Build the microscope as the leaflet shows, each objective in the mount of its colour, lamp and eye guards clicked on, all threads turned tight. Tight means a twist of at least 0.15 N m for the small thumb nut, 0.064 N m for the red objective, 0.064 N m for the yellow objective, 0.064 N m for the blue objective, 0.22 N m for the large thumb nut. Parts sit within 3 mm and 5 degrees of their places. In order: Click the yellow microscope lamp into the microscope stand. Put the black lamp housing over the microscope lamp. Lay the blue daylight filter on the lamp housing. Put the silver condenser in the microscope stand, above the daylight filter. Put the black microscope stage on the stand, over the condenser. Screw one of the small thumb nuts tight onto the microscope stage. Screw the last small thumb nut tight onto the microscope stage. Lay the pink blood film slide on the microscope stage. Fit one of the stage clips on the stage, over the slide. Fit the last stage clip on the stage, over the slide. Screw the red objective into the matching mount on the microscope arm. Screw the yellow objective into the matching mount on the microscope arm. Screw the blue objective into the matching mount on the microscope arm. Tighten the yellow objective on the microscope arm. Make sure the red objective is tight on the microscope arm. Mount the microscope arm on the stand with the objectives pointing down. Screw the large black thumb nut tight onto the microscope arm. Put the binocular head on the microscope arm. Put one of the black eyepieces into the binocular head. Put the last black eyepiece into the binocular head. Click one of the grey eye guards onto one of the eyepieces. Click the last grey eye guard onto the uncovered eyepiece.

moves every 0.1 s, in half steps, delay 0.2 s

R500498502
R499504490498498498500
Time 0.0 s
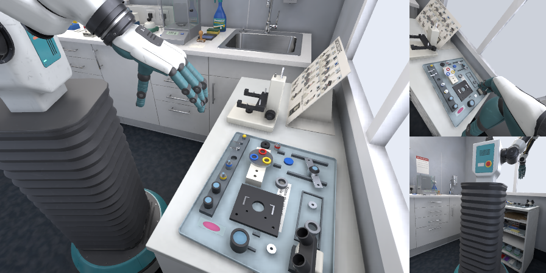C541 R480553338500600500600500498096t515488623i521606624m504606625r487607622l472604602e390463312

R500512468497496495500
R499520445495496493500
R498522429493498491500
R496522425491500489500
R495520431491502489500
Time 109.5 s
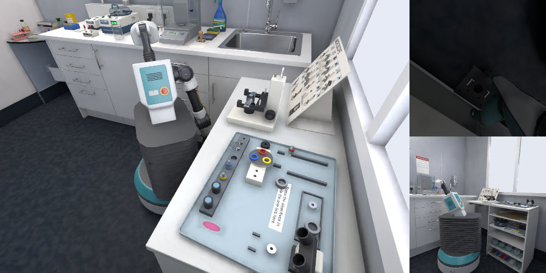C541 R520824604531550581483586453096t514529624i527643596m504653602r490541561l479540555e491712539

Rm500503498
Rm496504496
Rm489506494
R502500498500500500500m491505496
hold
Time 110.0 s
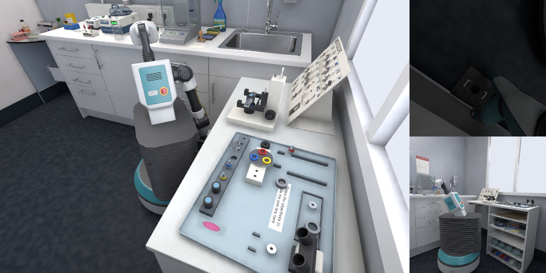C541 R517825603532554578481584449096t514529624i527643596m515647608r490541561l479540555e488712540

hold
Rm495503496
hold
R510494497m499503497
R512490500504502499500
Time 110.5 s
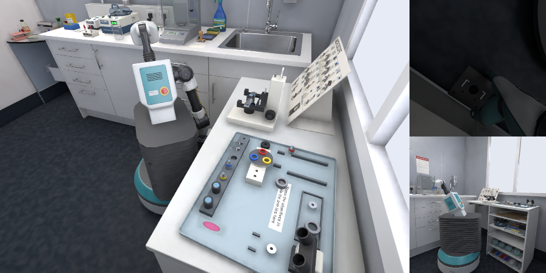C541 R517825603530557576480582446096t514529624i527643596m506648608r490541561l479540555e489712539

R516492498500500500500
R519498496494498503500
R513502494489498505500
R507504495491498505500
R503502494494500503500
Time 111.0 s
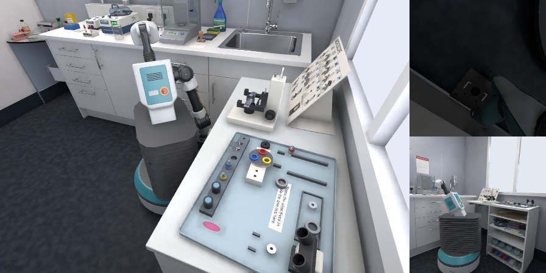C541 R520826602529560574479580444096t514529624i527643596m505652605r490541561l479540555e492711540

R500500498
hold
hold
hold
Rm497500499
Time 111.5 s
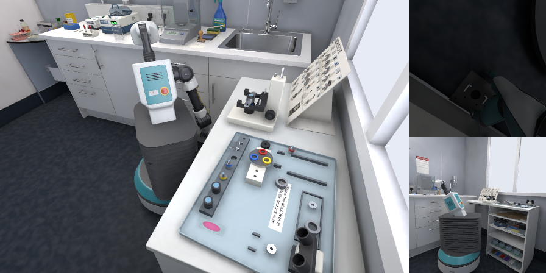C541 R520827602528564572477577441096t514529624i527643596m505652605r490541561l479540555e492712541

R500496498m499500500
Rm500501499
Rm501503497
Rm500501499
hold
hold
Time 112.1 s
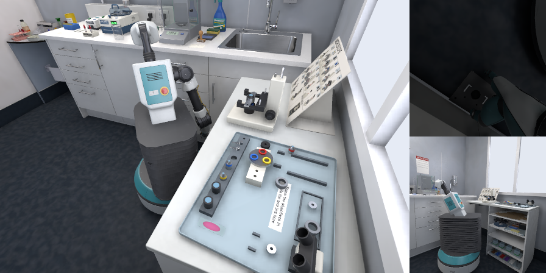C541 R520827602528564572477577441096t514529624i527643596m504649608r490541561l479540555e492711541

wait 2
Rm500497503
hold
Rm500497503
Rm500496504
Rm500496503
hold
Rm500497501
Rm500495503
Rm500494504
hold
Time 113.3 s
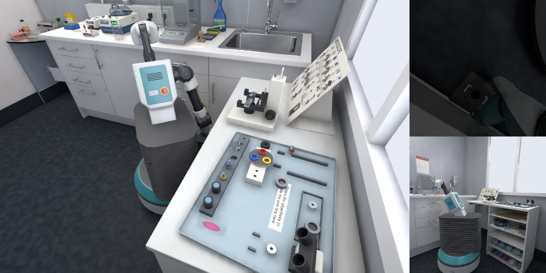C541 R520827602528564572477577441096t514529624i527643596m504643612r490541561l479540555e492711541

hold
R500500500
R500502502
R499502504
R501500504
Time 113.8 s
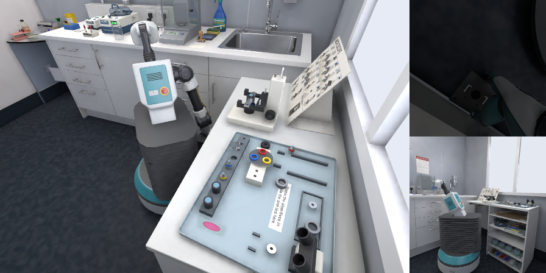C541 R520827602528564572477577441096t514529624i527643596m504638615r490541561l479540555e492712542

R503498506m501499500
R503498508502500500500m501498500
Rm501497501
Rm501496503
R501496504m500494505
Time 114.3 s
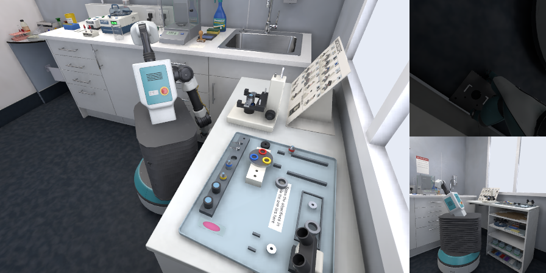C541 R521828603527564571477576440096t514529624i527643596m504639613r490541561l479540555e492712543

Rm500494506
Rm499494506
Rm499493506
R501496506
R503496508m499494503
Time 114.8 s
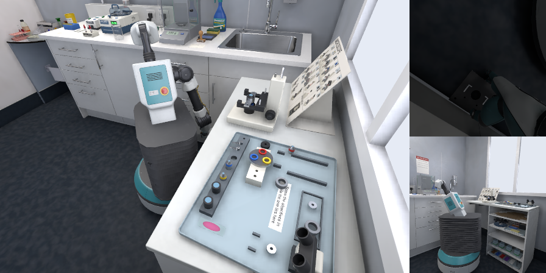C541 R521828603527565571477576440096t514529624i527643596m504638616r490541561l479540555e492712543

R503496510m499499499
R503496508m500503496
Rm501502496
Rm501499499
Rm502496503
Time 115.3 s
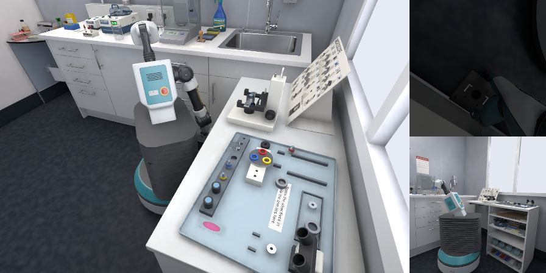C541 R521827604527564572477577440096t514529624i527643596m504641612r490541561l479540555e492712544

Rm502492507
Rm501489508
Rm500484509
Rm500485508
hold
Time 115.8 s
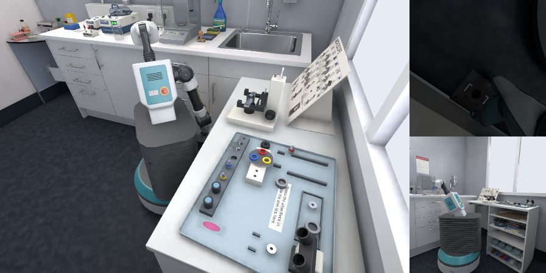C541 R521828603527564572477577440096t514529624i527643596m504639614r490541561l479540555e492712544

hold
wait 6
R503492508
R503490508
R503488508
R501488508
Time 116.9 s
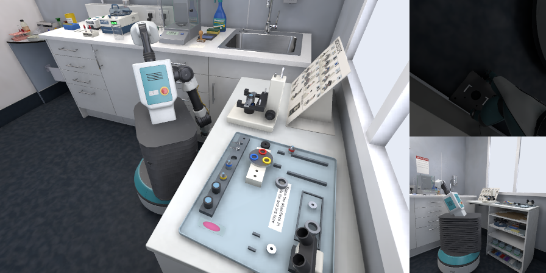C541 R521828603527565571477576440096t514529624i527643596m504636615r490541561l479540555e492712544

R501486506
R501486506
R501486504
R501486504
R499486504
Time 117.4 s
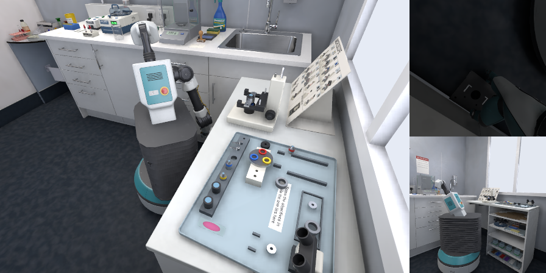C541 R521826603527565571477576440096t514529624i527643596m504635615r490541561l479540555e493711541

R499488504
R500490502
hold
R501492504
hold
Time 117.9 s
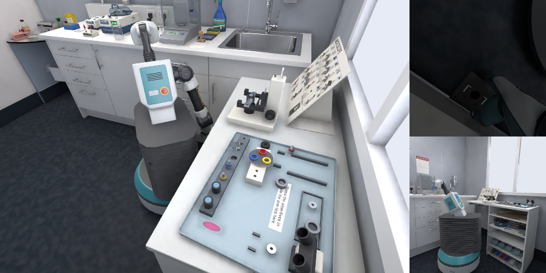C541 R521824602527564572477577440095t514529624i527643596m504633617r490541561l479540555e494710539

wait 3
R499494504
R500494502
hold
R500494502
R498494502
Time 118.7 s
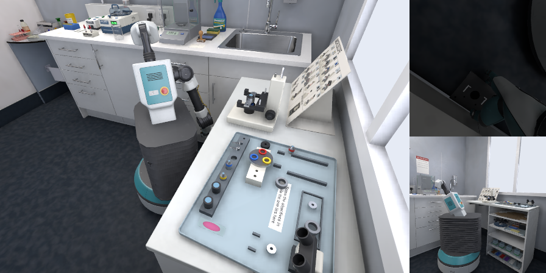C541 R521824602527564572477577440094t514529624i527643596m504632617r490541561l479540555e494710538

hold
R499496496
R499496496
R499496496
R498496498
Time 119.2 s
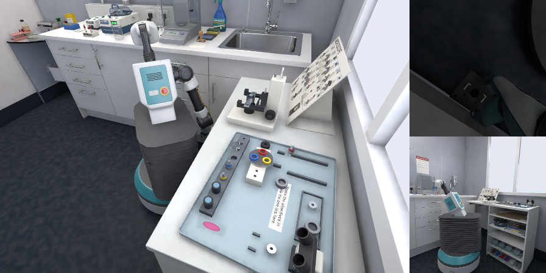C541 R520823602527564572477577441091t514529624i527643596m504625621r490541561l479540555e494710538

hold
hold
Rm500510495
Rm500511495
Rm500510495
Rm500505497
